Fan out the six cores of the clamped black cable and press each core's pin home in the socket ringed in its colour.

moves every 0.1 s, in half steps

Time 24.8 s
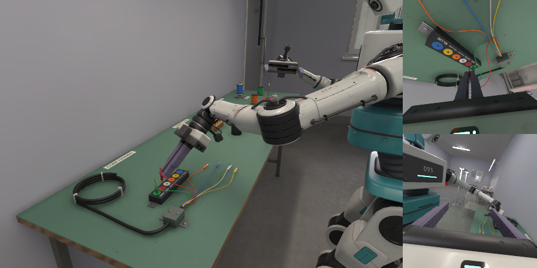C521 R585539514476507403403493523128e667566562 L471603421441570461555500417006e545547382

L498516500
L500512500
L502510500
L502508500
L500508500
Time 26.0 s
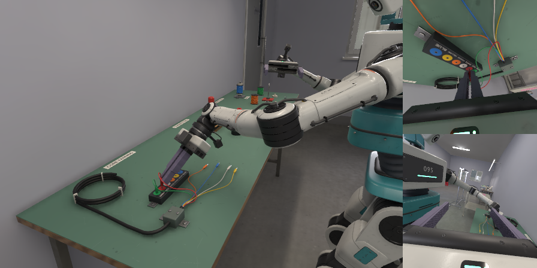C521 R585539514476507403403493523128e667566562 L471608421440570460555500417006e546548382

L500516500
L502524500501500496500
L504530497501500494500
L504530499
L506534499502502491500
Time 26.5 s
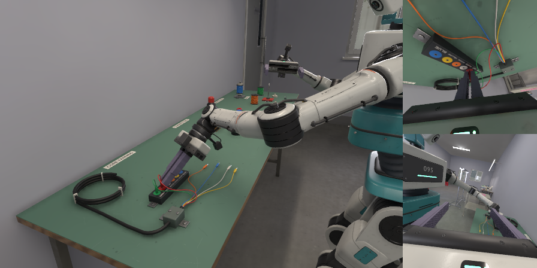C521 R586539514476507403403493523128e667566562 L471610421440569460556500417006e546549383

L506534499
hold
L504520497501500496500
L500504498500500498500
L500498498500500500500
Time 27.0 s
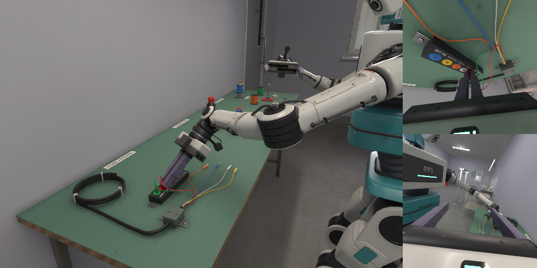C521 R585539514476507403403493523128e667566562 L471611421441570461555500416006e546549383

L500494498
hold
hold
L500506500500498498500
L502516500
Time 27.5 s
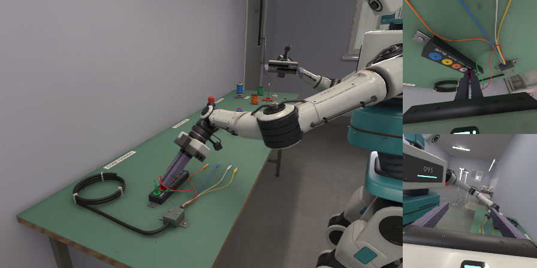C521 R586539514476507403403493523128e667566562 L471611421441571461555500417006e546549383

L502510500
L502502500500502500510
L500500500500500500506
hold
hold
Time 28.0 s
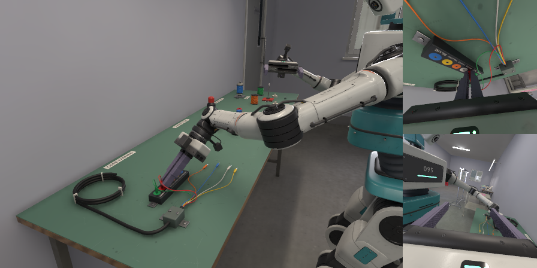C521 R585539514476507403403493523128e667566562 L471611421440570461555500417012e546549383

hold
hold
L502498502
L511484506502500498500
L523468514505498495500
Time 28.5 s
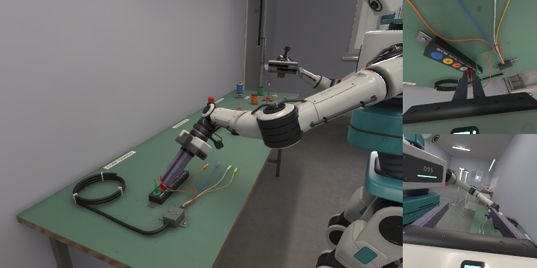C521 R585539514476507403403493523128e667566562 L473609422441571461556501417013e546549382

L530464519516496487500
L534470520525492479500
L537476522526490475500
L539480523526492475500
L541484525528492476500
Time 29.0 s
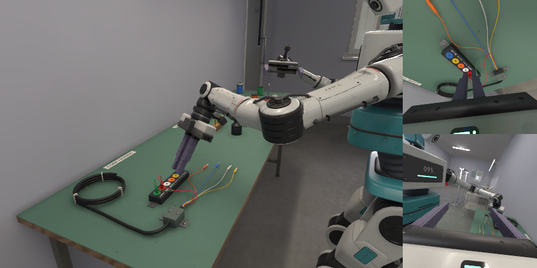C521 R585539514476507403403493523128e667566562 L483601428460588476562507422013e545545379

L543486524528490476500
L546490526528490474500
L546494526526490475500
L547498524526490477500
L548500526528492476500e511512482
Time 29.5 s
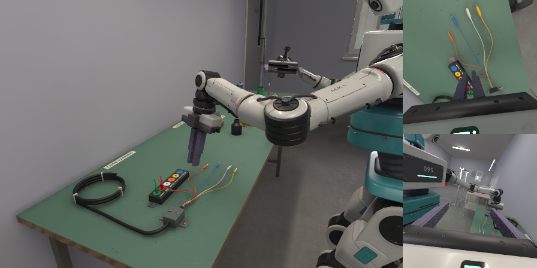C521 R585539514476507403403493523128e667566562 L496599435483598498571511430013e547544374

L548502526528492474500
L546504526528490474500
L544508526528490476500
L544510526528492476500
L543512522526492477500
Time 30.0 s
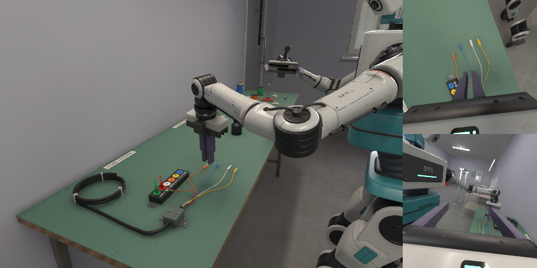C521 R585539514476507403403493523128e667566562 L507601441503598521578511439013e550547369

L541512523526490475500
L537514522528490474500
L532516520528492476500
L530518519528492476500
L526520520528490476500
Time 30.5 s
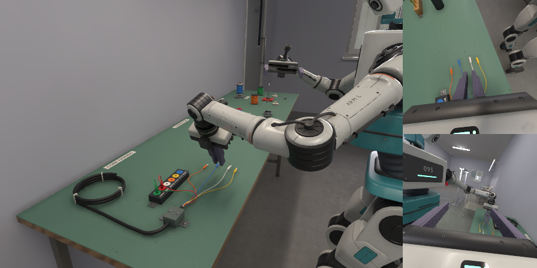C521 R585539514476507403403493523128e667566562 L518605448523584548586505449013e555551363

L521520516526490477500
L517520515526492477500
L510518512519494484500
L508514509511498492500
L503508506
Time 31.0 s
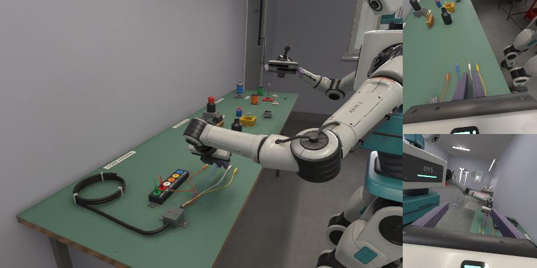C521 R585539514476507403403493523128e667566562 L521610451532571563589500454013e558557362

hold
L500500500
hold
hold
hold
L509508517500498500500
